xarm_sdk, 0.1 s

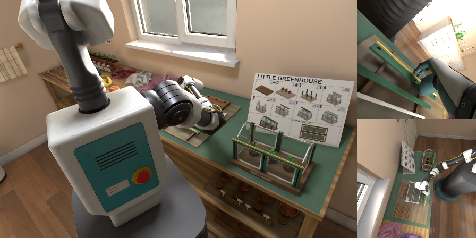R 452 -405 822, 29 5 -96, -26 97 -3, 13, tips 15 34 124, 24 61 125, 6 62 125, -9 41 57, -21 40 52. Base. Camera -460 14 1555, 74 -34 -58, -49 -86 -13
arm.set_servo_cartesian([451.6, -404.9, 822.5, -178.2, 17.1, -164.6])
arm.set_gripper_position(115)
arm.move_thumb(15.3, 33.5, 123.8)
arm.move_index(24.1, 61.3, 125.1)
arm.move_middle(6.4, 61.7, 124.7)
arm.move_ring(-9.3, 40.8, 57.4)
arm.move_little(-21.0, 40.1, 52.3)
base.move(0.0, 0.0, 0.0)

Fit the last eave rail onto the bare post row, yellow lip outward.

arm.set_servo_cartesian([456.4, -412.0, 851.6, -178.3, 17.1, -172.1])
arm.set_gripper_position(2)
arm.move_thumb(17.2, 49.5, 118.2)
arm.move_index(22.6, 52.8, 122.5)
arm.move_middle(6.0, 54.2, 121.3)
arm.move_ring(-10.4, 41.6, 56.6)
arm.move_little(-20.6, 40.2, 52.2)
base.move(0.2, 0.1, 0.0)
